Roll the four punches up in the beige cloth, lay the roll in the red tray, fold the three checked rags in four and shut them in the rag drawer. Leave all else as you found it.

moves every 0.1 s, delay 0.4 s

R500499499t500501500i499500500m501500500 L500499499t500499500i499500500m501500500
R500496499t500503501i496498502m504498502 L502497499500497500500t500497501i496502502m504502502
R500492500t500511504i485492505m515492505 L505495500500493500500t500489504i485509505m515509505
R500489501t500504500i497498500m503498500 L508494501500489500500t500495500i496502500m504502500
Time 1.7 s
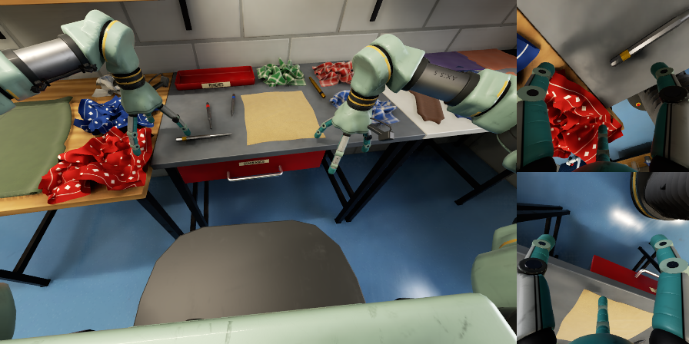C552 R556601350500600500400500492142t500418647i571541647m429541647e612549307 L424595361500600500600500508142t500582647i571459647m429459647e387538301 E495551

R499488502i500500498m500500498 L509493501500487500500
R499488502500499500500t500498498i504502497m496502497 L509494501500486500500i503498497m497498497
R499487502t500501499i500500498m500500498 L509494501500486500500t500499499i500500498m500500498
R499487502t500504499i498498499m502498499 L509494501500486500500t500496499i498502499m502502499
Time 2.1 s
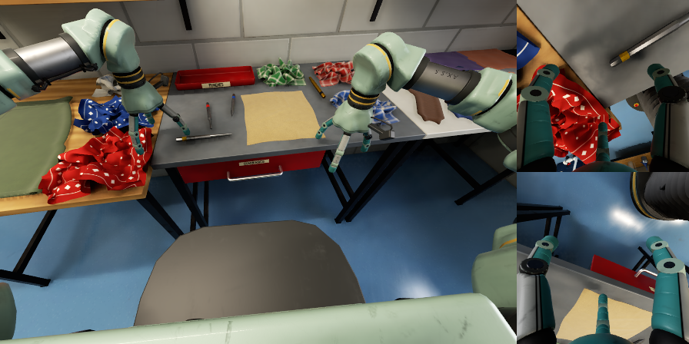C552 R556600350500600500400500492128t500426649i562536650m438536650e612548307 L426594361500600500599500514128t500574649i562464650m438464650e388538302 E495551

R499487502t500505499i497498499m503498499 L509495501500486500500t500495500i497502500m503502500
R500488502t500505500i496498500m504498500 L509495501500486500500t500495500i496502500m504502500
R500488503500499500500i496498500m504498500 L509496502501486500500i496502500m504502500
R500488503t500502500i495497500m505497500 L509496502501486500500i496502500m504502500
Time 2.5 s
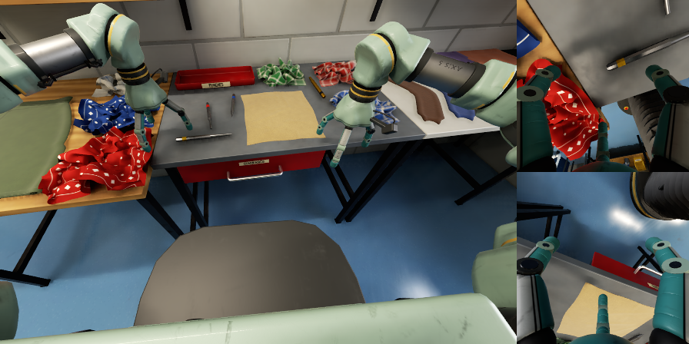C552 R556596351500600500400500491131t500426647i564537647m436537647e611545308 L429592362500600500596500529130t500574647i563463647m437463647e390538303 E495551

R499489503t500503500 L509496501500486500500t500497500i496502500m504502500
R499489503t500508500i496497500m504497500 L509497501500486500500t500495500i496502500m504503500
R499489503500499500500t500504500i495497500m505497500 L509497501500486500500t500497500i496503500m504503500
R499489503t500508500i495497500m505497500 L508497501500485500500t500492500i496503500m504503500
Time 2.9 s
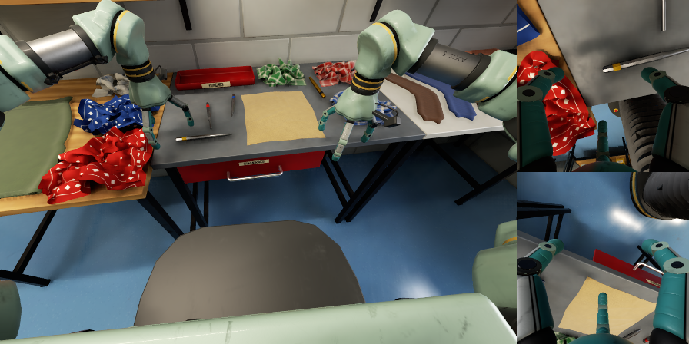C552 R556592352500600500400500491121t500431647i559534647m441534647e610543308 L432591363500600500590500544120t500569647i559466647m441466647e392538305 E495551

R499490503t500502500i495497500m505497500 L508497501500485500500t500497500i496503500m504502500
R499490503t500507500i495497500m505497500 L508498501500485500500t500492500i496502500m504502500
R499490503501499500500t500501500i493496500m507496500 L508499502500486500500t500499500i496502500m504502500
R499490504t500510500i483490499m517490499 L508499502500486500500t500493500i496502500m504502500
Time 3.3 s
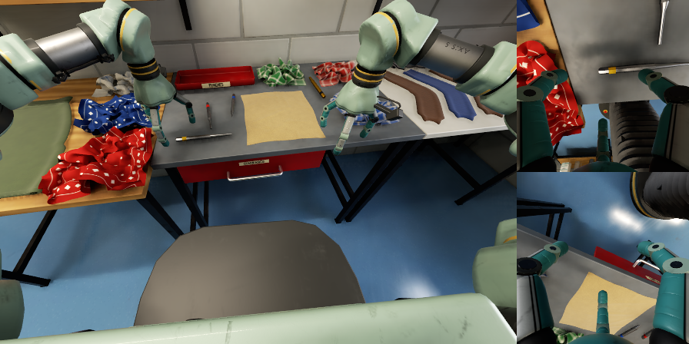C552 R556589353500600500401500490108t500437647i553531646m447531646e609541309 L434591364500600500581500558110t500563647i554469647m446469647e394538306 E495551

R499491504t500502500i496498500m504498500 L508499501500485500500t500499500i496502500m504502500
R498491504500499500500t500502500i499500500m501500500 L508499501500485500500t500493500i496503500m504502500
R498491504t500501500i503502501m497502501 L508500501500485500500t500498500i496503500m504503500
R497491504t500503500i499500500m501500500 L508501501501484500500t500493500i496503500m504503500
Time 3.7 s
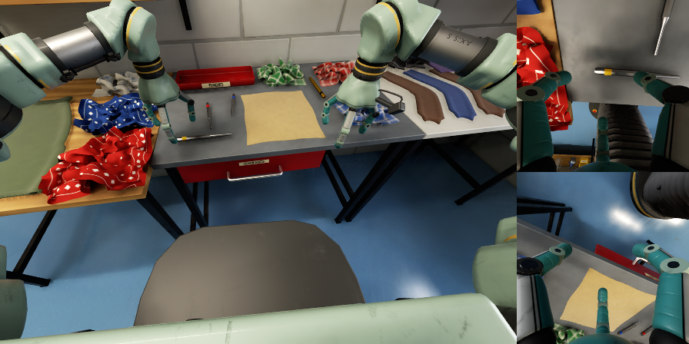C552 R556586355500600500401500489091t500443647i545526646m455526646e608539309 L437591365500600500571500571099t500558647i550471647m450471647e396538308 E495551

R497491504500499499500t500504500i498499500m502499500 L507502501501484500500t500499500i495502500m504503500
R497492504t500505500i496498500m504498500 L507502501500484500500t500498500i495502500m504502500
R496492505500499500500t500505500m503498500 L507503502500484500500t500496500i495502500m505502500
R496492505500499500500t500505500i496497500m504497500 L507503502500483500500i496503500m505502500
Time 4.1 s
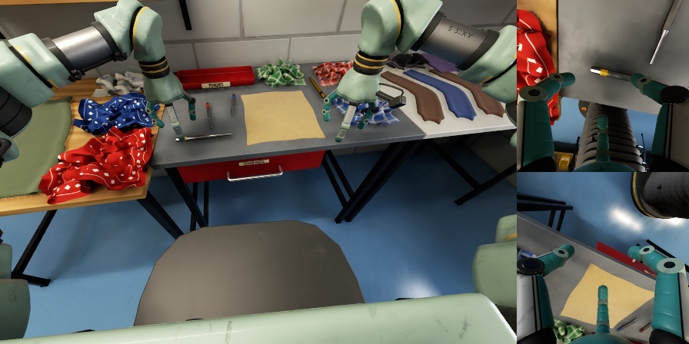C552 R555584356500600500401500488086t500447647i543525647m457525647e607537310 L440591365500600500557500582088t500552647i545474647m455474647e398539309 E495551

R496492505t500505500i496498500m504498500 L508503502500483500500t500495500i496503500m504502500
R496492505500499500500t500505500i496497500m504497500 L507504501500482500500t500495500i496503500m504503500
R495492506501499500500t500505500i496498500m504498500 L507504501500482500500t500495500i496502500m504503500
R495492506t500505500i496497500m504497500 L507505501500482500500t500495500i496502500m504503500
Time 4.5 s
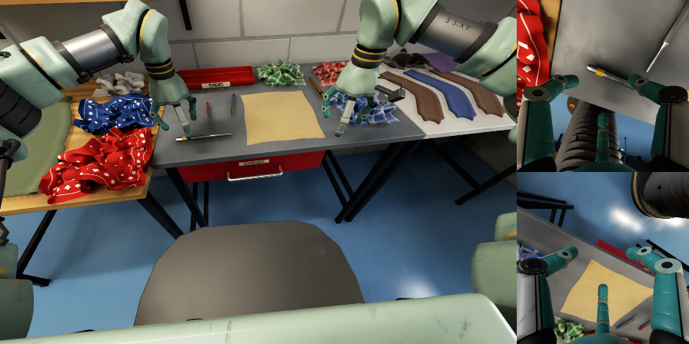C552 R554582358500600500401500487076t500452647i539523647m461523647e605536311 L442592366500600500541500591078t500548647i540477647m460477647e400540310 E495551

R495493506500499500500t500505500i496498500m504498500 L507505501500482500500t500495500i496502500m504502500
R495493506500499500500t500506500i495497500m504498500 L507506501500482500500t500494500i496502500m505502500e508513505
R494493505t500505499i494497499m506497499 L507506501500481500500t500494500i496502500m505502500
R494493506500499500500t500513496i484491495m516491495 L506507501500481500500t500494500i496503500m504503500
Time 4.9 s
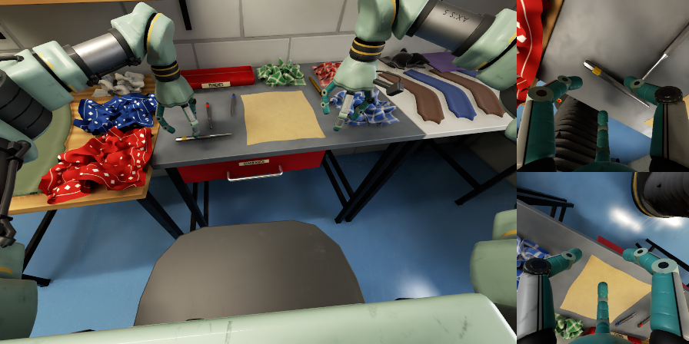C552 R553580360500600500401500486065t500458647i535520647m465520647e603534312 L445594367500600500522500598067t500542647i536480647m464480647e402542311 E495551

R494493506500499500500t500504500i497499500m503498500 L506507502501481500500t500498499i498501499m502501499
R495495504t500508498i490494497m509495497 L505506501501485500500t500491498i489506497m511507497
R497496502t500497502i505503502m495503502 L503503500501490500500t500499500i498501500m502501500
L502500499500496500500t500494498i493504498m507504498
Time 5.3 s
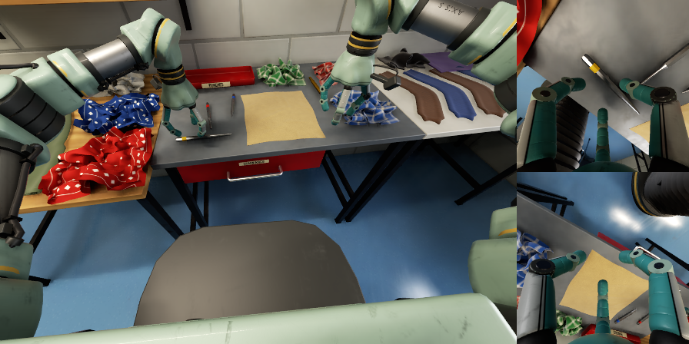C552 R551578363500600500401500485048t500467646i527516646m473516645e600532314 L447596368500600500501500600055t500535647i531482647m469482647e404546313 E495551

Lt500503501i503498502m497498502
L500499499m497498501
hold
hold
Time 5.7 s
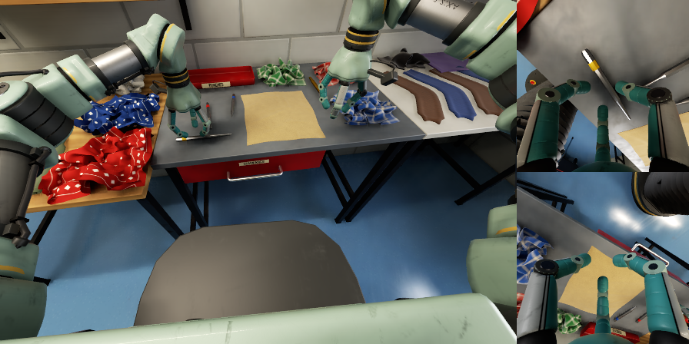C552 R550577364500600500401500484043t500469646i525515646m475515646e598532315 L448598368500600500487500599043t500530646i526485645m475485645e405548313 E495551

hold
R499498498 L499498498
hold
hold
L500498498
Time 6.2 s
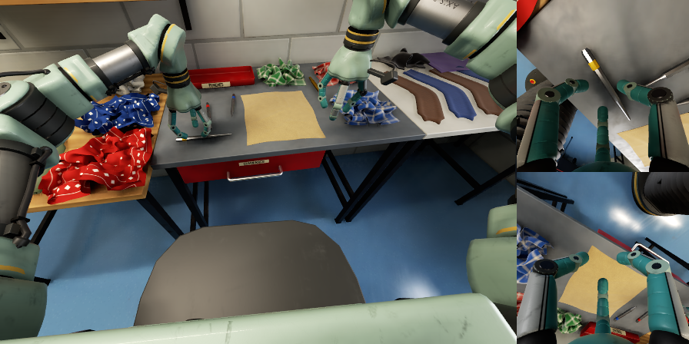C552 R550577364500600500401500484048t500468647i527516646m472516646e598532315 L448598368500600500487500599049t500532647i528484647m472484646e405548313 E495551

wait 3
L500500499
L500502499
L500505499
L500506499
L500507499
L500506499
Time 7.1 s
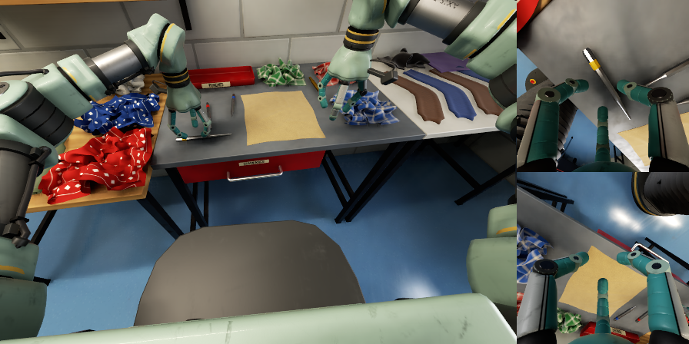C552 R550577364500600500401500484048t500468647i527516646m472516646e598531315 L448598368500600500487500599049t500532647i528484647m472484646e405548313 E495551

L500506499500499500500
L500506499
L500506499
L500505499
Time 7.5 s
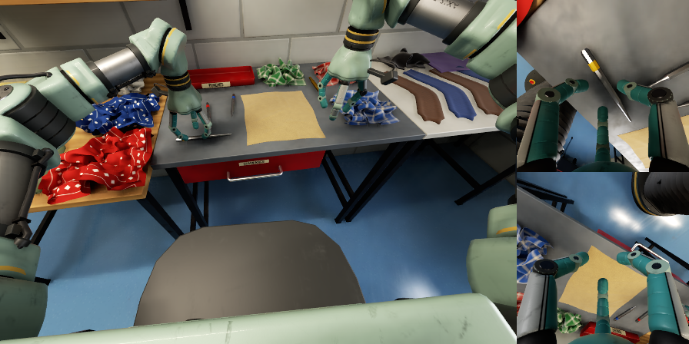C552 R550577364500600500401500484048t500468647i527516646m472516646e598531315 L449600368500600500487500599049t500532647i528484647m472484646e405549313 E495551

L500504498
L500504498
L499504498
L499504499
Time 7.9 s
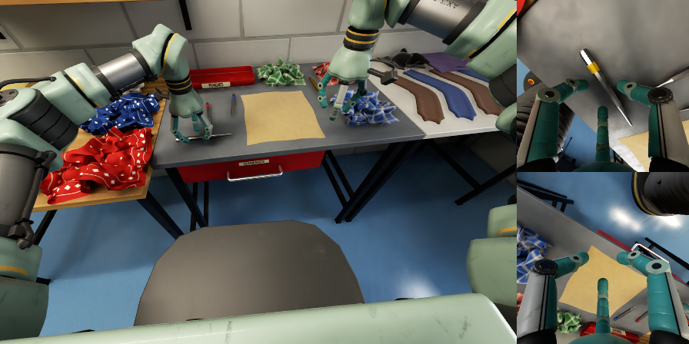C552 R550577364500600500401500484048t500468647i527516646m472516646e598531315 L449603368500600500486500599049t500532647i528484647m472484646e405551313 E495551

L499503499
L500503499
L500503499
L500503499
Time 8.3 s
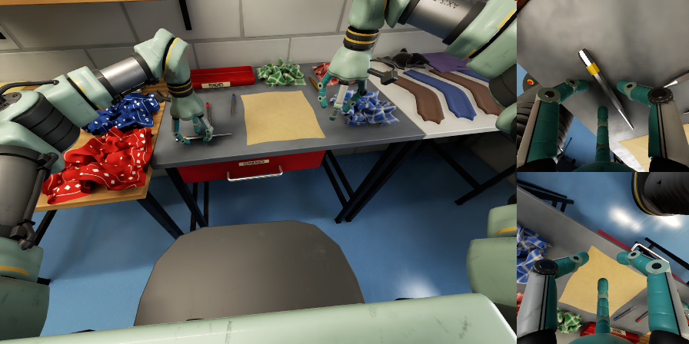C552 R550577364500600500401500484048t500468647i527516646m472516646e598531315 L449604368500600500486500599049t500532647i528484647m472484646e404552313 E495551

L500499499
hold
hold
hold
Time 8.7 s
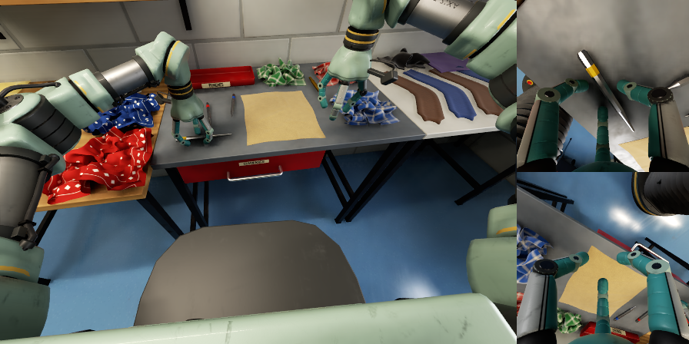C552 R550577364500600500401500484048t500468647i527516646m472516646e598531315 L449605368500600500486500599049t500532647i528484647m472484646e404553313 E495551

Li500500499
hold
Lt500495500i496503500m504502500
Li497502500
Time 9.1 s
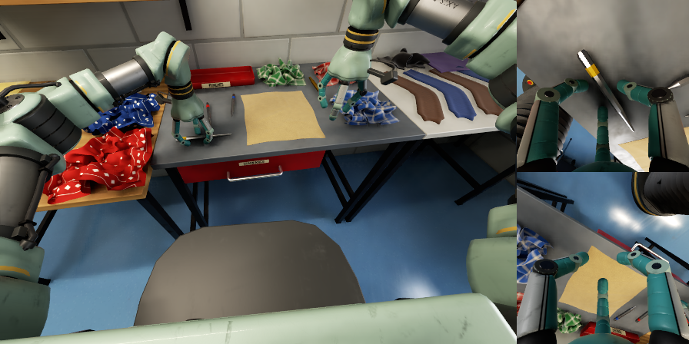C552 R550577364500600500401500484048t500468647i527516646m472516646e598532315 L449605368500600500486500599049t500532647i528484646m472484646e405552314 E495551

Lt500495500i492505500m504502500
Lt500495500i496502500m504503500
Lt500495500i491505500m509506500
Lt500495500i496502500
Lt500488500i490506500m510506500
L500498499501501500500t500495498i495503498m504502498
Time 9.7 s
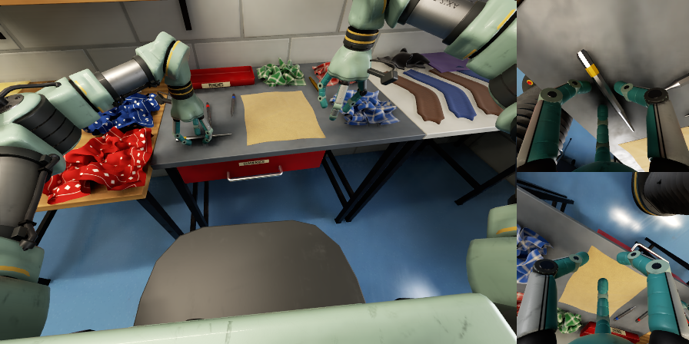C552 R550577364500600500401500484048t500468647i527516646m472516646e598531315 L449605368500600500486500599037t500527647i522487646m476486646e404553313 E495551

Lt500490495i489506494m510505494
Lt500487492i484509489m515509489
Li485509490m515509490
Lt500488494i489509493m511508493
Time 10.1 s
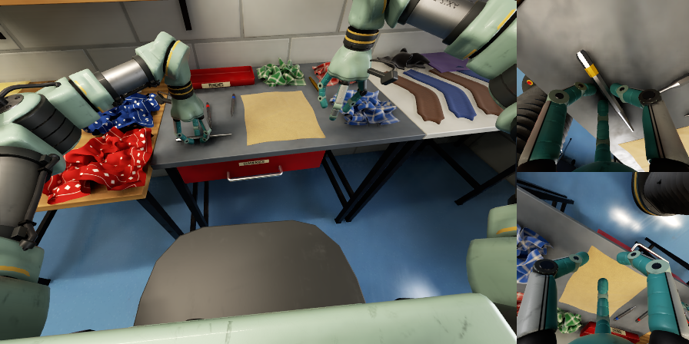C552 R550577364500600500401500484048t500468647i527516646m472516646e598531315 L449605368500600500486500599019t500518647i515491647m486492647e404552313 E495551

Lt500488495
hold
Lt500488495
hold
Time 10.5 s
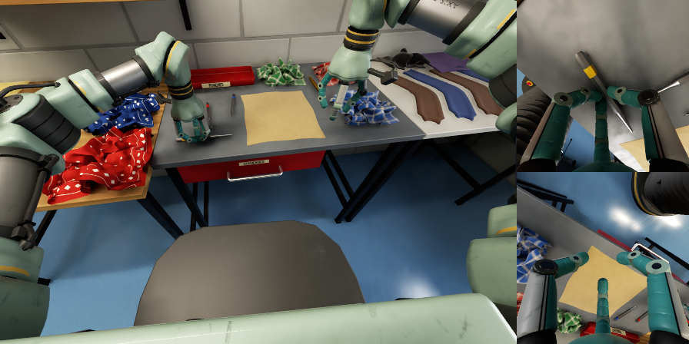C552 R550577364500600500401500484048t500468647i527516646m472516646e598531315 L449605368500600501487499599007t500516644i506493642m493493642e404553313 E495551

hold
L499497498
L499496498
L499494498500499499500
L500492499
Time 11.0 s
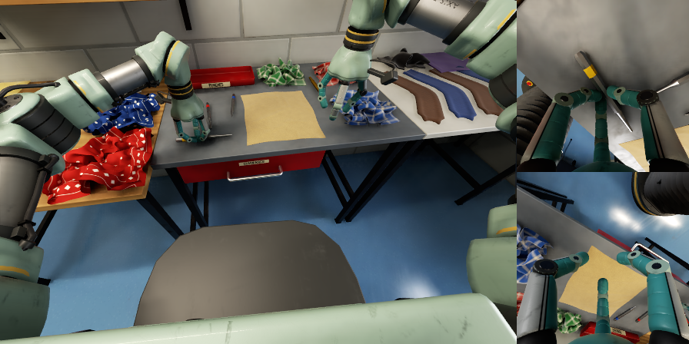C552 R550577364500600500401500484048t500468647i527516646m472516646e598531315 L449605368500600501487499599007t500515645i506493642m494493642e404552313 E495551

L500490499
L500489499499500500500
L501488498
L502487498
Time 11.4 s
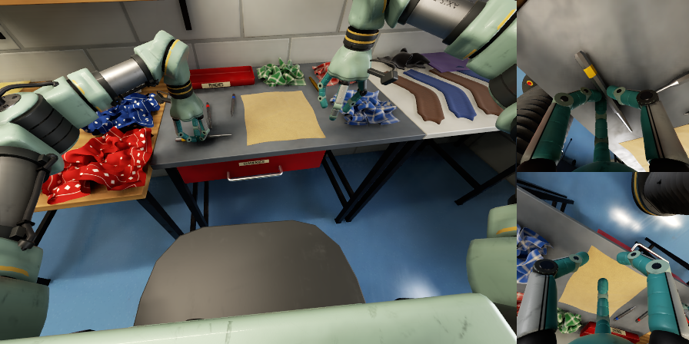C552 R550577364500600500401500484048t500468647i527516646m472516646e598531315 L449604368500600500486500599007t500515645i506492642m494492642e404552313 E495551

L504486499
L505484500
L506482500
L507482499
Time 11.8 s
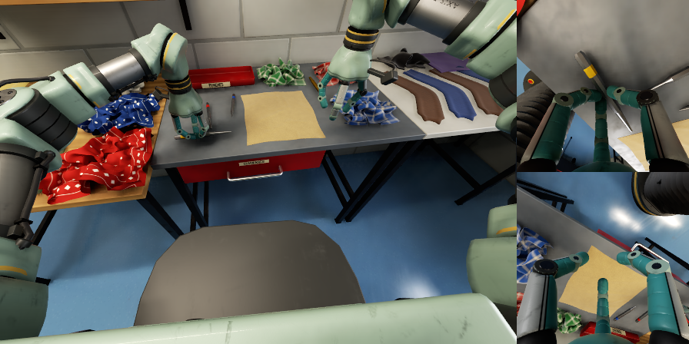C552 R550577364500600500401500484048t500468647i527516646m472516646e598531315 L449601368500600499486501599007t500515645i506492642m494492642e405550313 E495551

L505486499
hold
hold
hold
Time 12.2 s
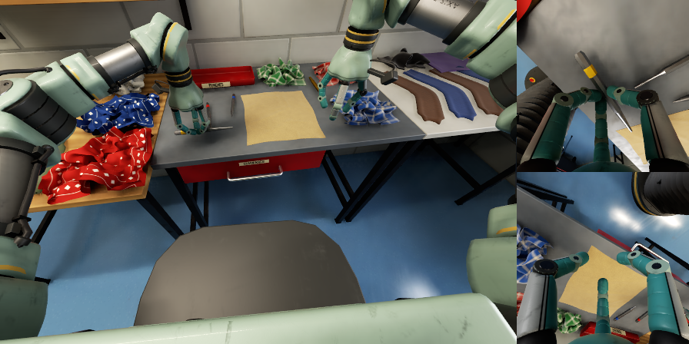C552 R550577364500600500401500484048t500468647i527516646m472516646e598531315 L451596368500600499486501599007t500515645i506492642m494492642e406546314 E495551

hold
B505497501
B514492503
B525485505
L502501503500500500500 B534480506
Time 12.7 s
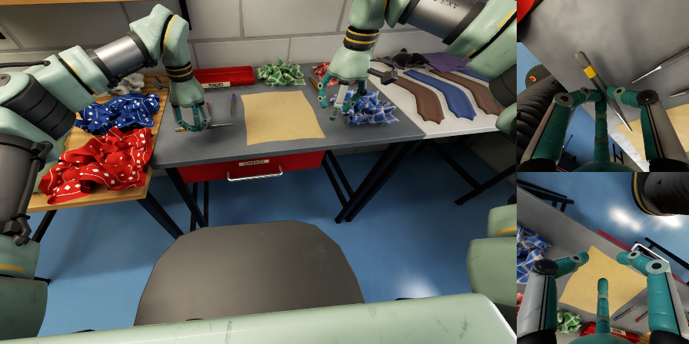C552 R550577364500600500401500484048t500468647i527516646m472516646e598531315 L451594368500600499486501599007t500515645i506492642m494492642e407545314 E495551

B541476507
B546473508
B549471509
B550471510
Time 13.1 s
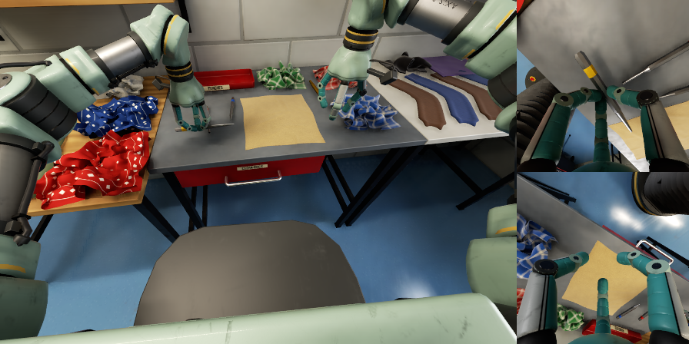C551 R552575373500600500401500484048t500468647i527516646m472516646e601530324 L454593376501600500486500599007t500515645i506492642m494492642e411544322 E495551

B549472509
B545474508
B539477507
B531482506
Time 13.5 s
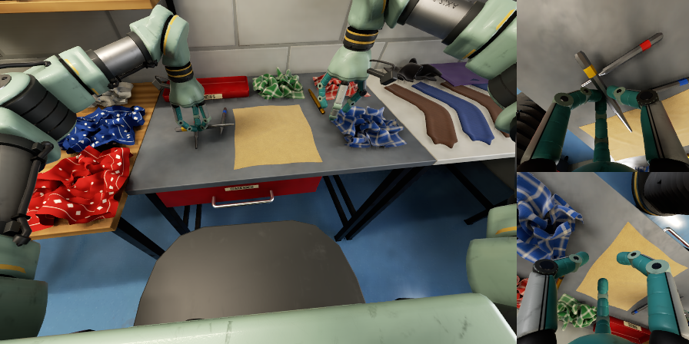C551 R553573375500600500402500482048t500468647i527516646m472516646e603528326 L455591377500600500484500599007t500515645i506492642m494492642e412542322 E495551

B521488504
L498497496 B511494502
hold
hold
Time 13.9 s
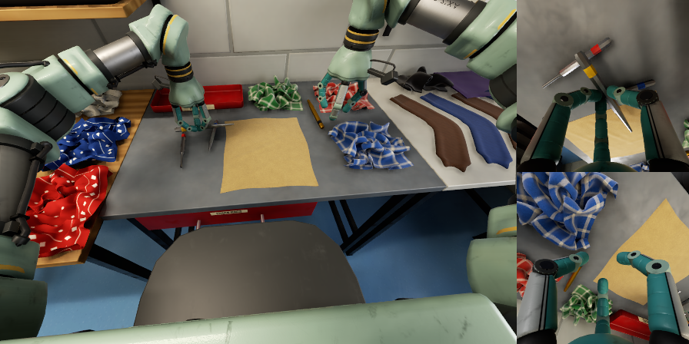C552 R553576367500600499401500484048t500468647i527516646m472516646e602530317 L455593371500600500487500599007t500515645i506492642m494492642e410544316 E495551

hold
hold
hold
hold
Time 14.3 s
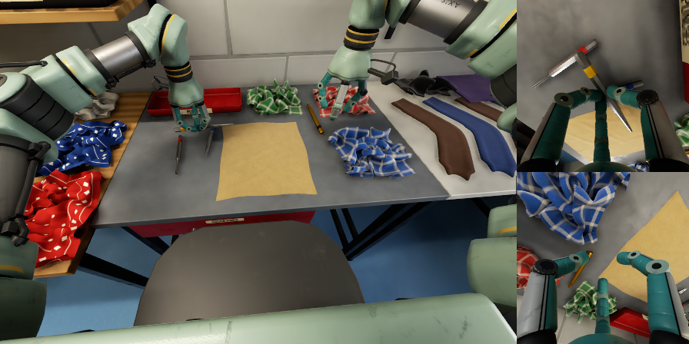C552 R552570361500600500401500484048t500468647i527516646m472516646e601525312 L453588365501600500486500599007t500515645i506492642m494492642e408539311 E495551

hold
R499499500 L501498497
R499501508500501500500 L510498491500501500500
R499505517500502500500t500501500 L520498485
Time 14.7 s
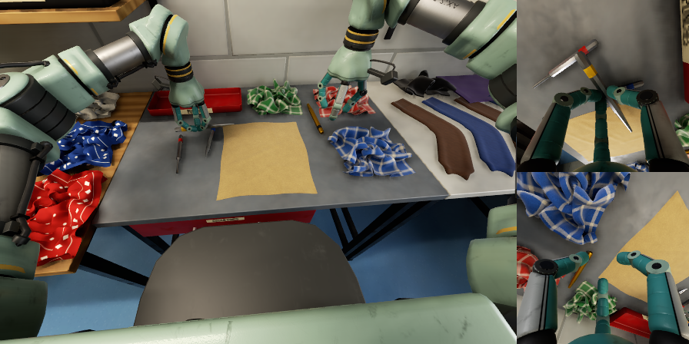C551 R552570363500600500401500484048t500468647i527516646m472516646e601525313 L454588366501600500486500599007t500515645i506492642m494492642e409539312 E495551

R499508524 L529498479500502500500
R499509526501503500500 L532498477500502500500
R498509526t500504499i495497499m505497499 L532498476500502500500
R498510524501503500500t500501500i499499500m501499500 L532498476500502500500
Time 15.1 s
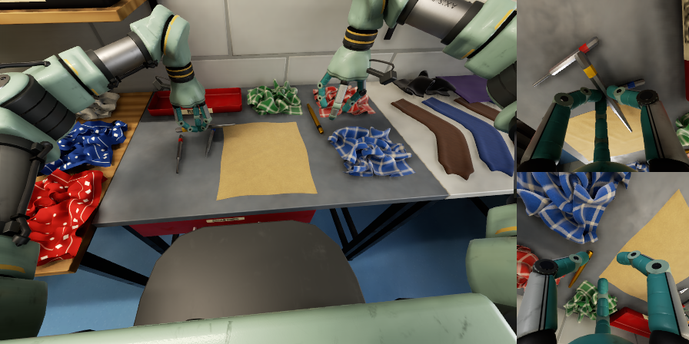C551 R552571365500600499401500485048t500468647i527516646m472516646e599525314 L457588364500600500487500599007t500515645i506492642m494492642e410539312 E495551

R498511523t500503499i497498499m503498499 L532498476500502500500
R499511522t500499500i501500500m499500500 L532498476
R499511522501501499500i501501501m499501501 L531498477500501500500
R499512520i501501501m499501501 L531498477500501500500
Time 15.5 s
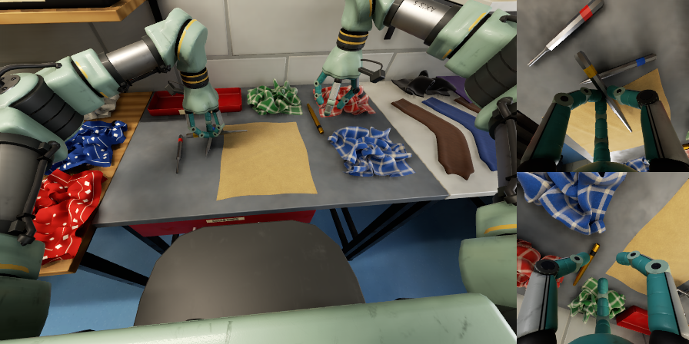C551 R551574374500600500401500487042t500471646i525515646m475515646e593527318 L467588357500600500489500599007t500515645i506492642m494492642e413540313 E495551

R498513519 L531499477500501500500
R498513518 L531501477
R498514517t500503499i495497498m505497498 L531504477500501500500
R498515516t500501500i499499500m501499500 L531507478
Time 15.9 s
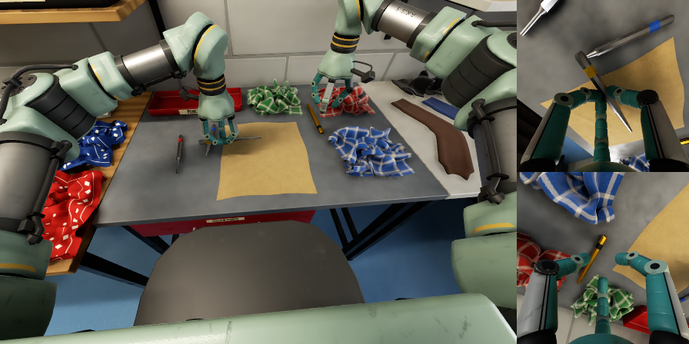C551 R551579381500600500401500489044t500470646i526515646m474515646e587529321 L478588350500600500490500600007t500515645i506492642m494492642e417540315 E495551

R498516515t500503500i495497499m505497499 L530510478500501499500e522515506
R498516514t500498501i501501501m498501501 L530512478e522519505
R499517513t500499501i502501501 L530514478500501499500
R499517511m498501501 L528515479500501500500
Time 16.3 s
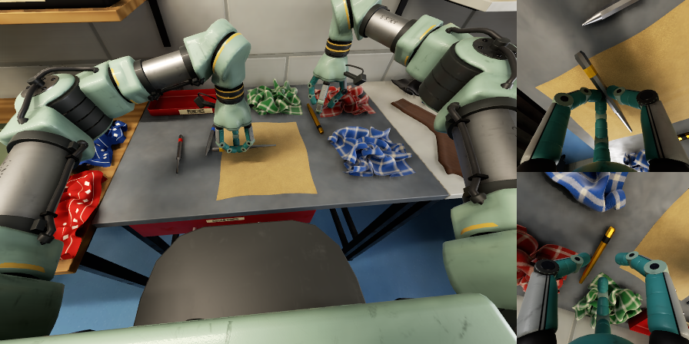C551 R551584388500600500401500489039t500472646i523514646m476514646e581532324 L488589343500600500491500600007t500515645i506492642m494492642e424542317 E495551

R499512507 L520510485
L510505491
hold
L500499498
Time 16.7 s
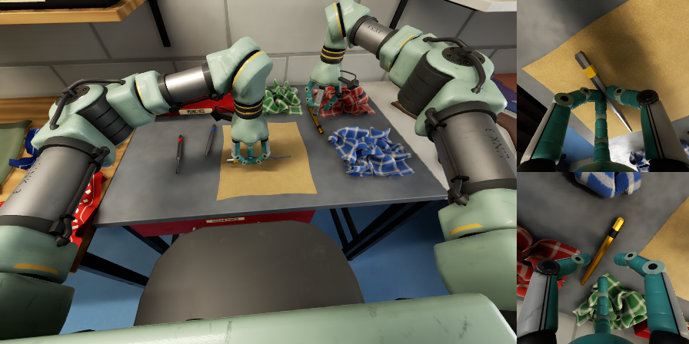C551 R550590393500600500401500489042t500471647i525514647m475514646e575535326 L498594336500600500492500600007t500515645i506492642m494492642e431548319 E495551

R499498498500500500500
hold
hold
hold
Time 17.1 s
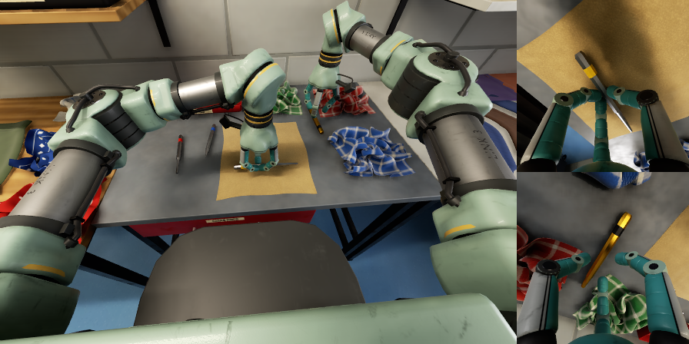C552 R550592394500600500401500489042t500471647i525515647m475514647e573537326 L500596334500600500493500600007t500515645i506492642m494492642e433549319 E495551

hold
L499500499
L499501499
L499502499
L499502499
L499502499
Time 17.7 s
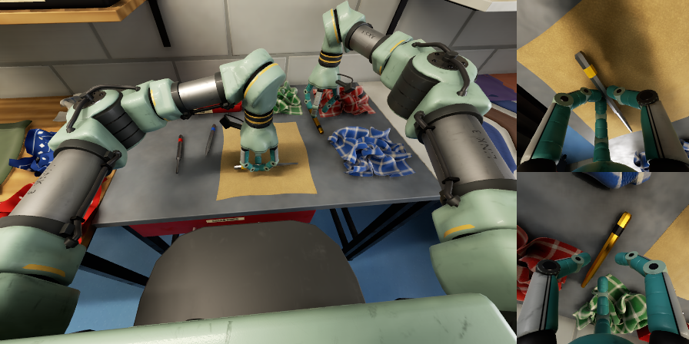C551 R550592394500600500401500489042t500471647i525515647m475514647e573537326 L501596334500600500493500600007t500515645i506492642m494492642e433549319 E495551

hold
L499501499
L499501499
R499499497 L500502499
